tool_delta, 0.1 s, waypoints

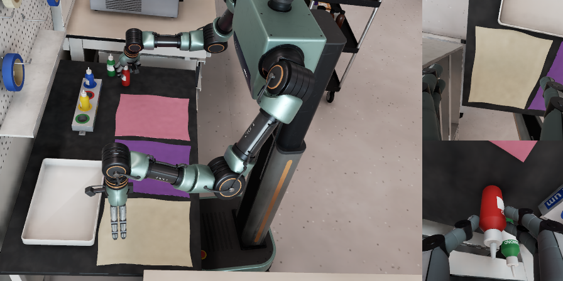R -211 1215 1483, -19 93 30, -84 0 -54, 30, tips 0 -25 146, 12 23 147, -12 22 147. L -123 1079 680, 0 100 0, -17 0 98, 126, tips 0 75 145, 12 -74 147, -12 -74 147. Base. Camera 1288, 10 73 67, 99 -14 0

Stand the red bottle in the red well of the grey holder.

R500499500500499501485t500505498i500497499m500497500 L500500499500500500500 B500500500
